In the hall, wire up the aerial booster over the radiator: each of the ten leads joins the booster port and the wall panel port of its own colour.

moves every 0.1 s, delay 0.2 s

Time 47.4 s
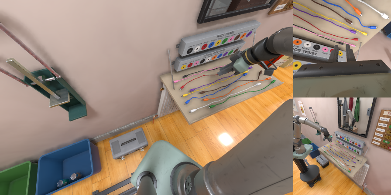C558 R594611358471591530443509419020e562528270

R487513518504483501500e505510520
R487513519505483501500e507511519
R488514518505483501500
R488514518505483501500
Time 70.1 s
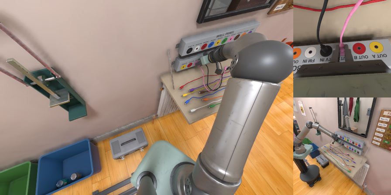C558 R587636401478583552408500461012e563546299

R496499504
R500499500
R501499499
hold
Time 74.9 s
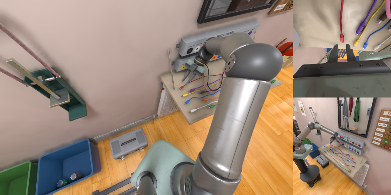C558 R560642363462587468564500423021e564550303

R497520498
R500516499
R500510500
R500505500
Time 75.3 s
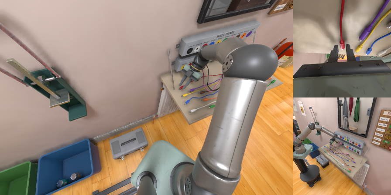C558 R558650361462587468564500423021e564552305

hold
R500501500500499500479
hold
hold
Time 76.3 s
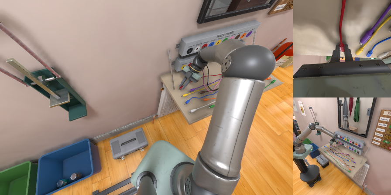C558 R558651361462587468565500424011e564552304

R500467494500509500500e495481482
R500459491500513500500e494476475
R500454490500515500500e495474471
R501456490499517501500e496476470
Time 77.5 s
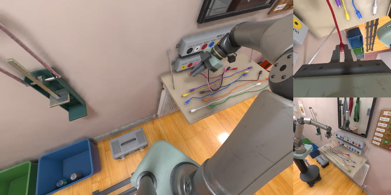C558 R561609353450587498504500400011e559529273

R509495503500518500500
R510498505500518500500
R510501506500517500500
R511505508500518500500
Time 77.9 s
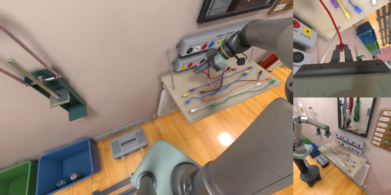C558 R565606354451587512477500403011e559527269

R512509510500518500500
R512513512500517500500
R512516514500518500500
R513519516500518500500
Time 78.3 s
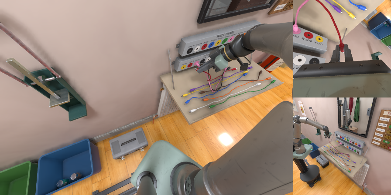C558 R570609358456587524452500412011e559526268

R513522518500518500500
R514526520500518499500
R513528522500518499500e499509520
R512531524500517500500e499511524
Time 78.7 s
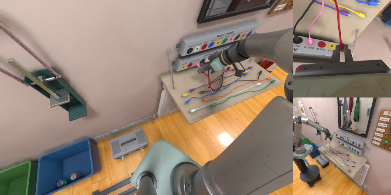C558 R575618366464587535430499429011e560529273

R510531526500517500500
R508526526501515499500
R504520525501512499500
R500513520500509500500
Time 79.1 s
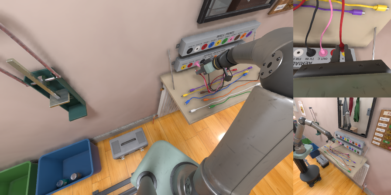C558 R580631377474587542414499449011e560534284

R498507515500506500500
R498501508500503500500
R499500502500501500500
R501500500
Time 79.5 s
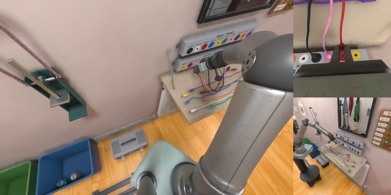C558 R580636385480587546408500460011e558537289

hold
R500500501
R498500504
R497501508
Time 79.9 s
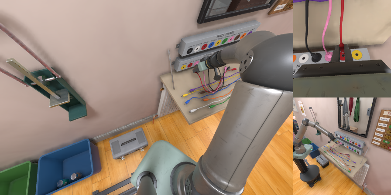C558 R580636385480587546408500460011e559537289

R496501511
R495500512
R495499511
R496500509
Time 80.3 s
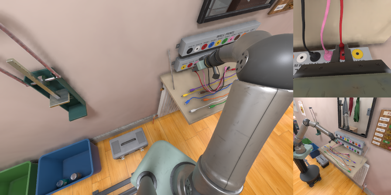C558 R579636389480587546408500460011e558539292

R497500507
R497500506
R498500505
R498500504
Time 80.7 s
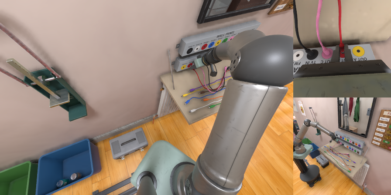C558 R577636393480587546408500460011e557541294

R497500504
R495500506
R494500508
R494500508
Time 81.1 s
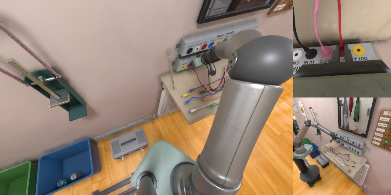C558 R576636394481587545408500461011e556542295

R493500510
R492500510
R492500509
hold
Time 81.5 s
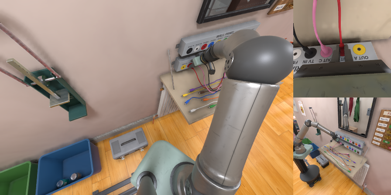C558 R575636396481587545408500461011e556542296

hold
R497499503
R500499500
R501499499
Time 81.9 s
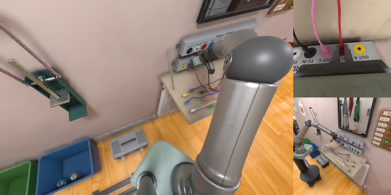C558 R576636395481587545408500461011e556542296

hold
hold
R500499499500500500510
hold
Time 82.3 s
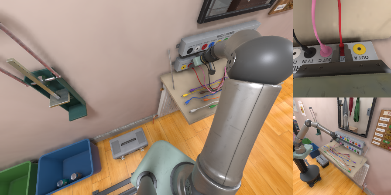C558 R576636395480587546408500460011e557542295

hold
hold
R501496498500499500500
R501489496500497500500
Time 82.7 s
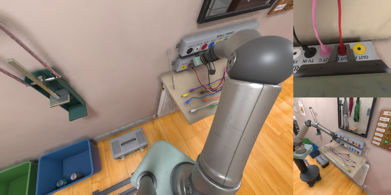C558 R576636395480587546408500460021e557542295

R501485494501494500500
R500484492501491501500
R499486490500488501500e504496493
R497488488500485501500e505497495
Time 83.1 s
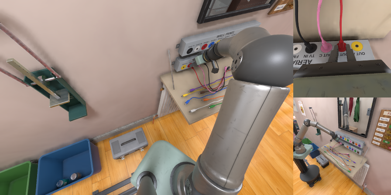C558 R576630392476586545412500453021e559540292

R496492487501483501500e508498496
R497495486501482501500
R496497486500482501500
R496498486500483501500
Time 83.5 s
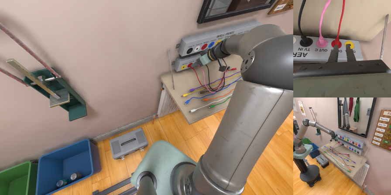C558 R575626387465585538426500432021e561538290

R496499486501483501500
R496500485501482501500
R496501485500482501500
R496502484500483501500
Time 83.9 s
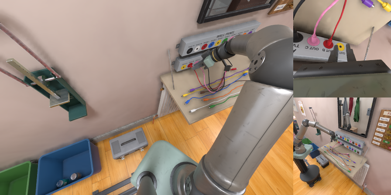C558 R573626380455585528447500415021e565539289

R496502484500483501500
R497502483500483501500
R496503484500482501500
R496504483500482501500
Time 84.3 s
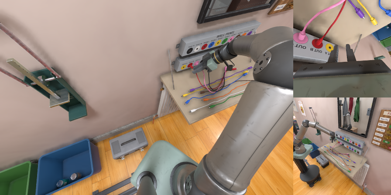C558 R572626373448584515471499404021e568540289

R496504482500483501500
R495504481500483501500
R495505481500482501500
R495506480500483501500e498501502
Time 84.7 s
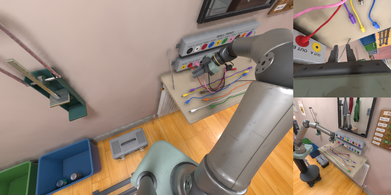C558 R570628365444583501498500400021e570540290

R495508479500483501500
R494509479500483501500
R494511480500484501500
R494512481500487500500
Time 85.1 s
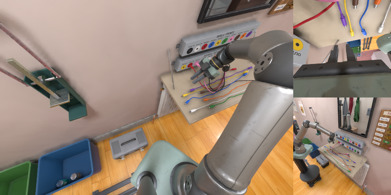C558 R568631356445582486524500403021e569541290

R494511483500490500500
R494510487500493500500
R496508492500496500500
R498504497500498500500
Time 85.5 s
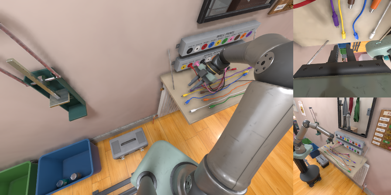C558 R565636349448582478540500408021e569540290

R500501499
hold
hold
R498505499
R496511498
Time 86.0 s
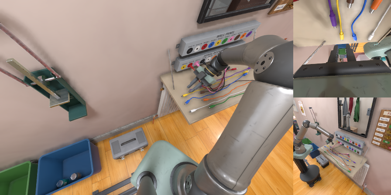C558 R565637348448582477541500409021e569540290

R492516497
R490520496
R492522497
R496520499
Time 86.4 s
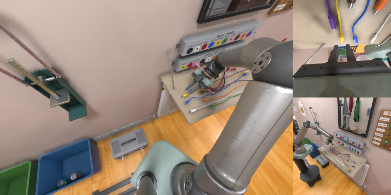C558 R562644346448582477541500409021e569542292

R499515500
R500510500
R500505500
hold
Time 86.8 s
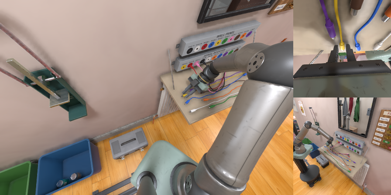C558 R561651346448582477541500409021e570544294

R500501500500500500479
hold
R500501501
hold
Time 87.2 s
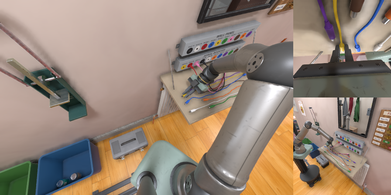C558 R561651346448582476541500409013e570544295

hold
hold
R500494502500502500500
R500486503500504500500e495493494
R501482504500507500500e494491491
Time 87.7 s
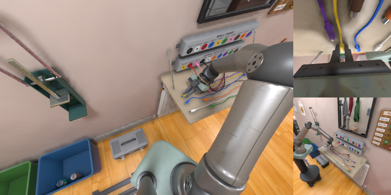C558 R561650346447582477540500408012e570544294

R502482505500511500500
R504485507500514500500
R504487509500516500500
R503491510500517501500
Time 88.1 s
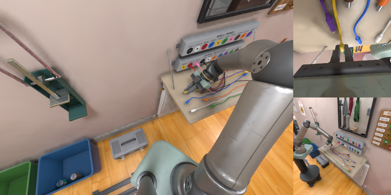C558 R562643349445582485525500403012e568540290

R504493509500518500500
R505494509500518500500
R505495510500517500500
R505497510500517500500
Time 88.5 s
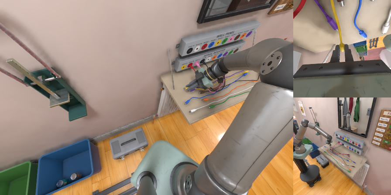C558 R563639353443582501499500400012e568537286

R504497510501518500500
R504496509501518500500
R505497510500517500500
R505498510500517500500
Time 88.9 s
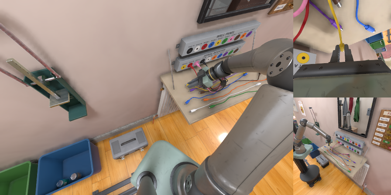C558 R565638357445582516472500404012e567535282

R505498510500517500500
R505498510500518500500
R505499511500518500500e491496496
R505498512500517500500
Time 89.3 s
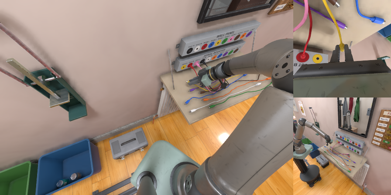C558 R567637362451582530448500415012e566533280

R504499512500517500500
R504499513500517500500
R503498514500517500500
R502498515500517499500
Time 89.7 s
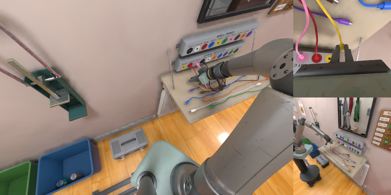C558 R569636367460582542427500431012e563532279

R501498517500517499500
R499499518500515500500
R498500518500512500500
R497500517500509500500
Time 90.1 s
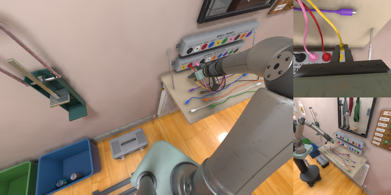C558 R570636374472582550412500452012e559532279

R496499514501506500500
R497500508
hold
hold
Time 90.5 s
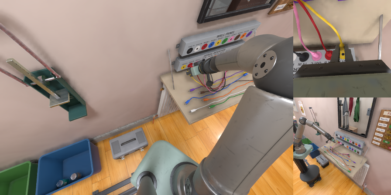C558 R568636380477582553408500460012e557533281

hold
R498500504
R496501509
R495501511
R495500511
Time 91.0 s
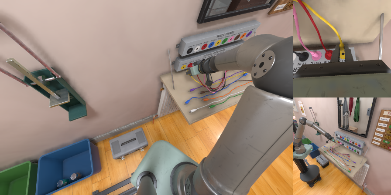C558 R567636382477582553408500460012e557533283

R496499511
R497500509
R497500507
R497500506
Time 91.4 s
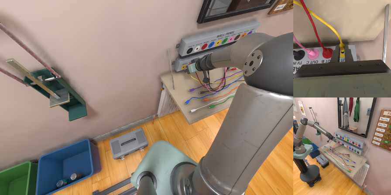C558 R565636386477582553408500460012e556535286

R498500505
R498500504
R497500505
R495500506500500500500
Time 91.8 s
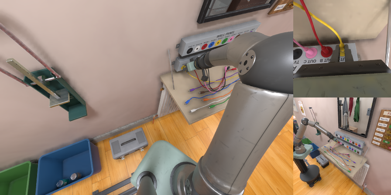C558 R564636389477582553408500460012e556536287

R495500507
R494499508
R493500510
R492500511
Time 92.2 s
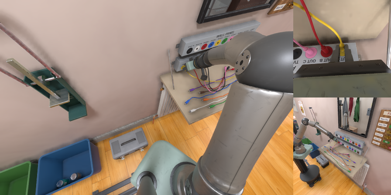C558 R564636390478582552408500461012e555537288

R492500510
hold
hold
R497499503
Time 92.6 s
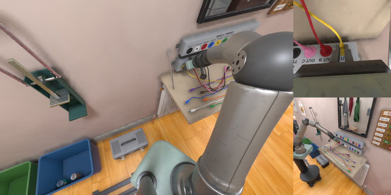C558 R563636391478583552408500461012e554537289

R500499500
R501499499
hold
hold
